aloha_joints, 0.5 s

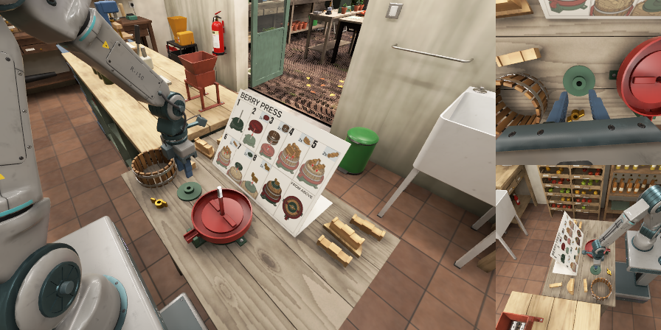R joints -52 26 -21 122 15 35 16, 405 235 100, 0 -1 -100, 8 -100 1, 35. Torso joints 552. Base. Camera 222 -280 582, 49 56 -67, 76 -65 0
[-0.908, 0.450, -0.362, 2.123, 0.255, 0.613, 0.285, 0.32, 0.552, 0.000, 0.000, 0.000]

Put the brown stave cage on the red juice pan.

[-1.009, 0.491, -0.274, 2.012, 0.211, 0.665, 0.283, 0.32, 0.552, 0.000, 0.000, 0.000]
